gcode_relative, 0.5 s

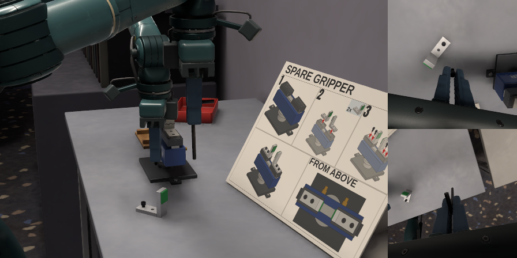R 390 -362 271, 1 0 -100, -17 -99 0, 5. L 386 -102 113, 0 0 -100, 32 95 0, 9. Base. Camera 144 -1207 541, 27 91 -31, 96 -28 0

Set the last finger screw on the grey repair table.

T1 G91 G1 X0.0 Y0.0 Z0.0 A0.0 B0.0 C0.0 S0.0
T2 G91 G1 X-14.8 Y-29.7 Z-26.5 A0.3 B-0.1 C-23.8 S0.0
